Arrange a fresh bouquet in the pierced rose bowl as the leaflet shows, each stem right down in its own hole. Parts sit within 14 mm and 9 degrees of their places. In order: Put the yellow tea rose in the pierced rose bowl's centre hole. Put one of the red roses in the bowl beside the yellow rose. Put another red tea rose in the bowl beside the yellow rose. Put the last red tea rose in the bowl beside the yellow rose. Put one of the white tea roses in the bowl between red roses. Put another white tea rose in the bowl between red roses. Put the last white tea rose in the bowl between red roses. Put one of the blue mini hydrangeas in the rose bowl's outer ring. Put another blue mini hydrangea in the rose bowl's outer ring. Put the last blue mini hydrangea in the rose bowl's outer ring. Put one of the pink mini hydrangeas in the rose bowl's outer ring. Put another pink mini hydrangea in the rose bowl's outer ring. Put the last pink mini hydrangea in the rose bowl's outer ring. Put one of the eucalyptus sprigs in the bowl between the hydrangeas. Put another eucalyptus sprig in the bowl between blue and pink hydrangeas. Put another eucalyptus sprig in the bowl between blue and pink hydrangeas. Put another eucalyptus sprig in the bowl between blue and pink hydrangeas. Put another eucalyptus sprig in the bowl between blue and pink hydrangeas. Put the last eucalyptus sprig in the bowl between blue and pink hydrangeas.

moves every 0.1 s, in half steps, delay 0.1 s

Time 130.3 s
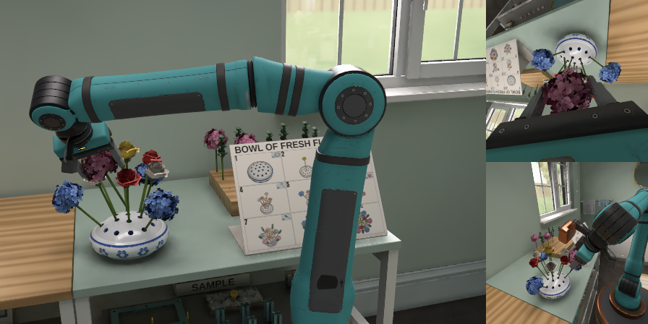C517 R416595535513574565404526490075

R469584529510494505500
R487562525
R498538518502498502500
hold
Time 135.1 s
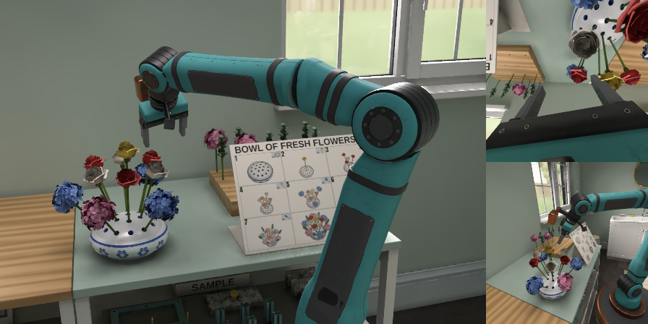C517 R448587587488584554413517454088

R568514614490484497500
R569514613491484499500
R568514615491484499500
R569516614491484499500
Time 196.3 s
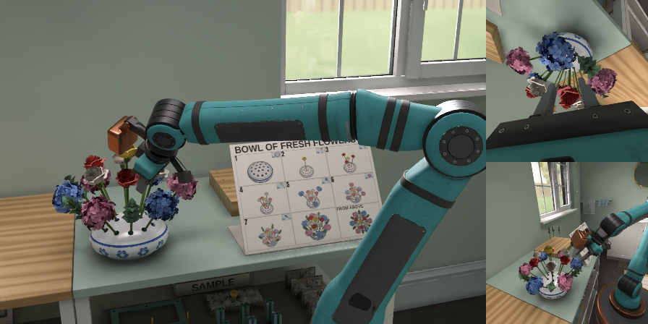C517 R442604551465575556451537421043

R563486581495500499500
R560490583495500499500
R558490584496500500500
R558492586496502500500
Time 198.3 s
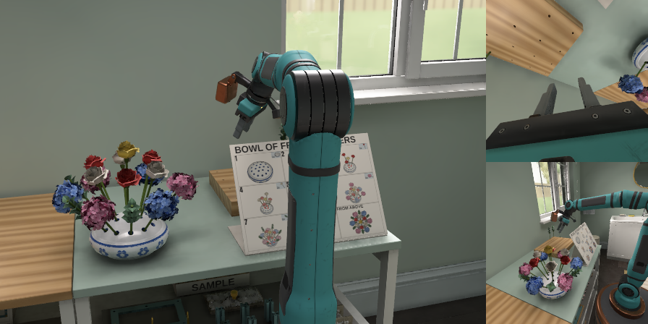C517 R498598646464586536451515414043

R570500619493500499500
R570500617493500499500
R570500617493500499500
R570502617493500499500
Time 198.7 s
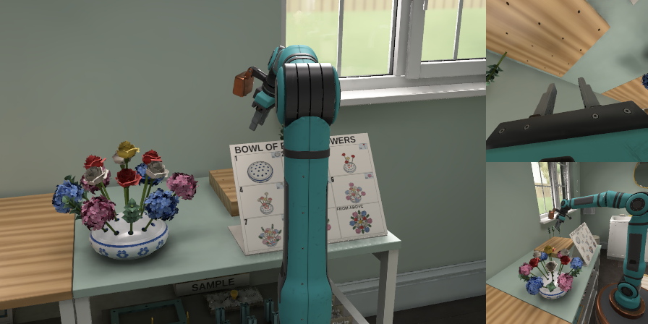C517 R510598666464588531452511413043

R569502617493500499500
R569502617491500500500
R570502619493500499500
R569502617493500499500
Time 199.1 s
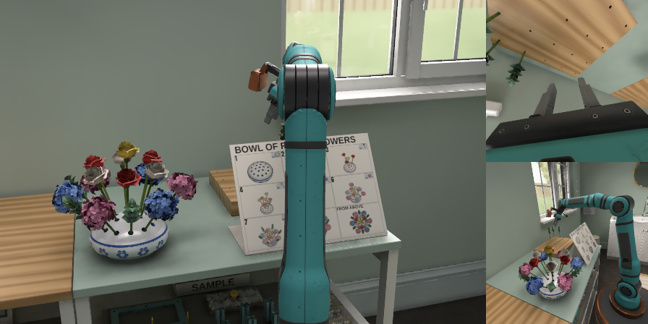C517 R521598684464589527452507412043

R569504617493500499500
R566508617491500500500
R560518613
R547530602494500501500
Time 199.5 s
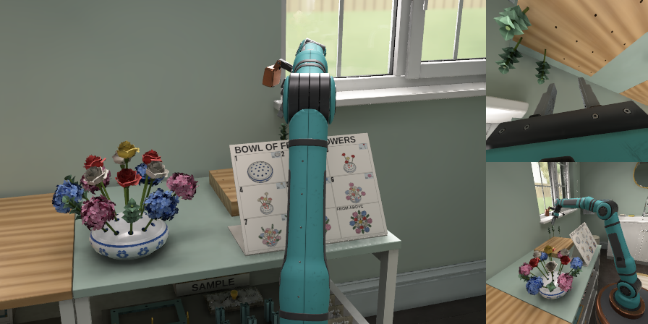C517 R534599708464591522452502412043

R528534580496500500500
R513534554
R502526529
hold
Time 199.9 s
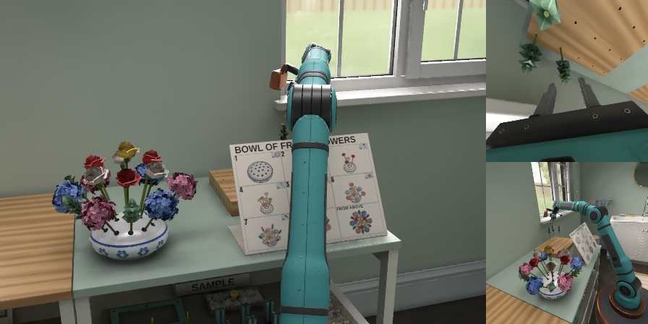C517 R538605719464591519452500412043

R496506502
hold
hold
hold
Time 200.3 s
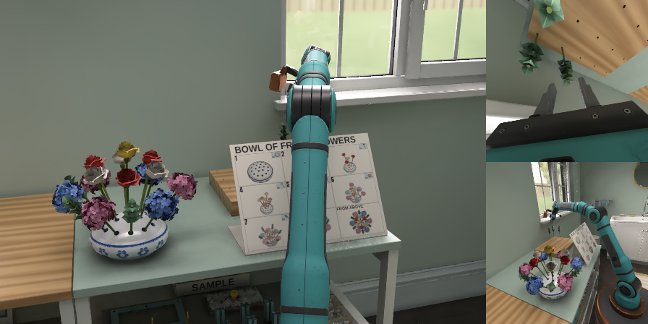C517 R537606720464591520452500412043

hold
R498498496
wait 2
R494512501500500500505
R487530505
R476552511
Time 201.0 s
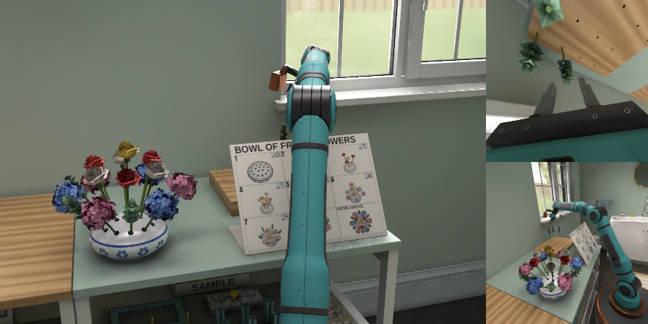C517 R537606720464591520452500412048

R471564514
R473558510
R481544506
R489522501
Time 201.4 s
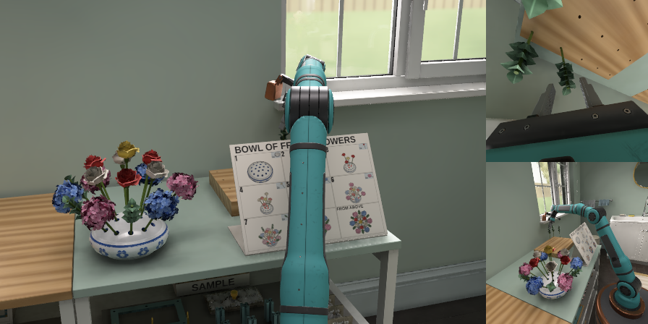C517 R533616722464591519452500412048

hold
hold
hold
R499500498500500500477
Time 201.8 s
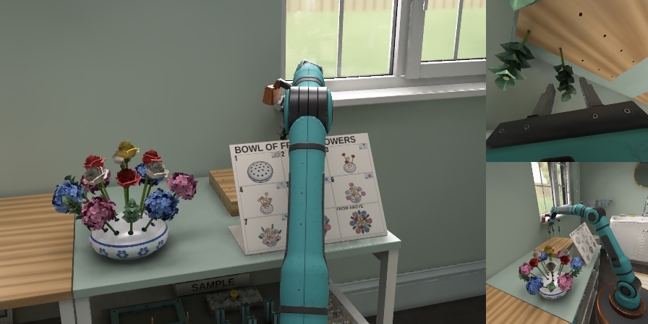C517 R532618723464591520452500412048

hold
hold
hold
R498496496
R498482496
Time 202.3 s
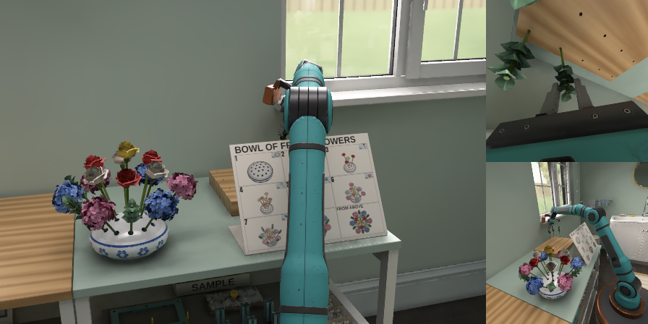C517 R532618723464591520452500412029

R501464497
R501444497
R500432496
R492426493
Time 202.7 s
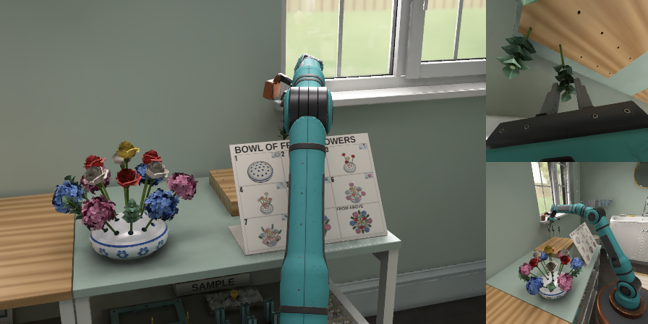C517 R532610723464591520452500412029

R481426485497502499500
R457438471495502498500
R432452455492502498500
R407468440489502497500
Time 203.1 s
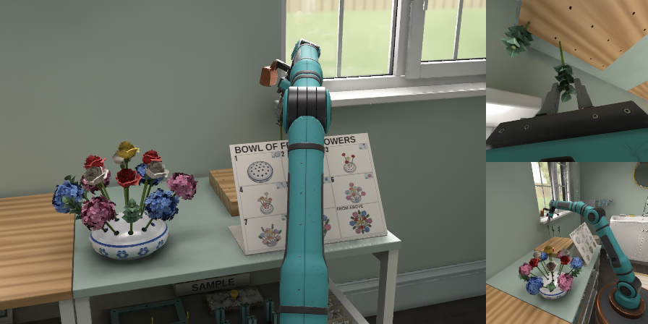C517 R528600720465592518451498413029

R392480430486504496500
R386492424486504496500
R384498421486504496500
R383500423486504496500
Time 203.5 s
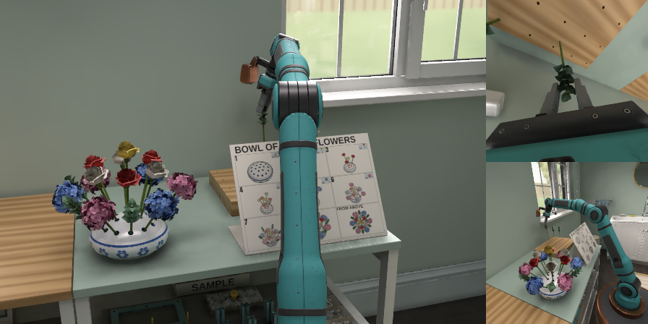C517 R510597709467594512449493414029

R382502423486504497500
R384504423485504498500
R384504421485504498500
R385504421485504498500
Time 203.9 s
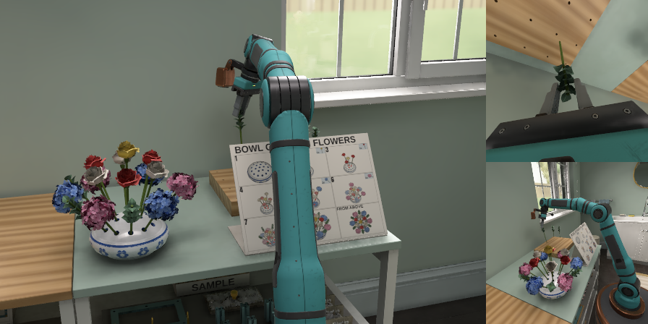C517 R490597696470595505447488416029

R384502422486504497500
R383504423486504497500
R383502422486504497500
R384504422486504497500
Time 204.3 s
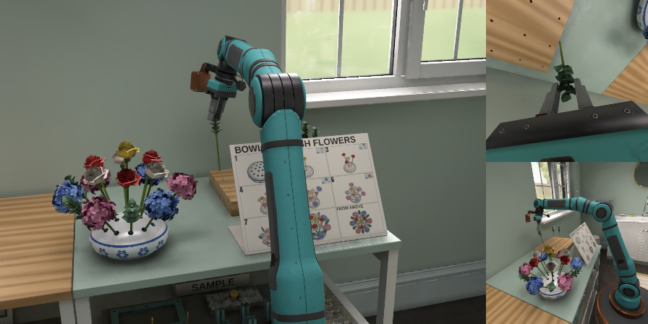C517 R467598681472596497444481419029

R383506423486504497500
R384504422486504498500
R385502423486504498500
R386502420485504496500
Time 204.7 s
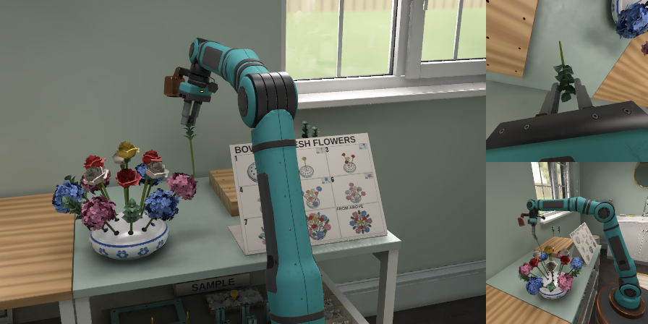C517 R447599668474596490442476422029

R386502421485504496500
R385504419483504498500
R387504418483504498500
R390504414485504497500
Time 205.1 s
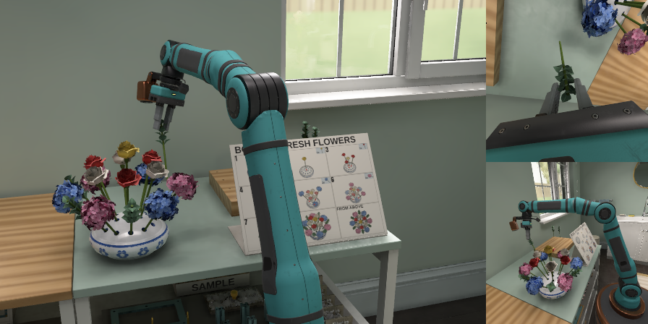C517 R427599655476595482439471426029

R395502410483504496500
R405504403482502494500
R418506396481502493500
R442516399482500492500
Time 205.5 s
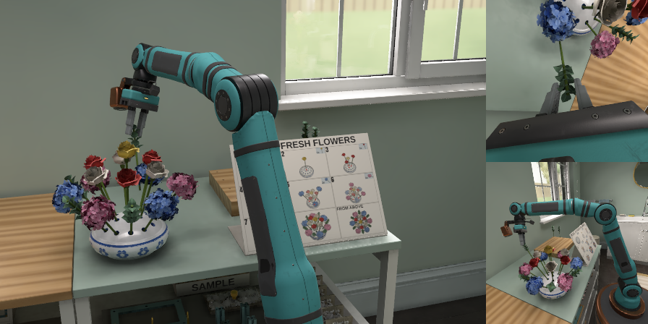C517 R410600639479594473437466430029

R465524411486500494500
R487528433490500495500
R500526456
R503518477
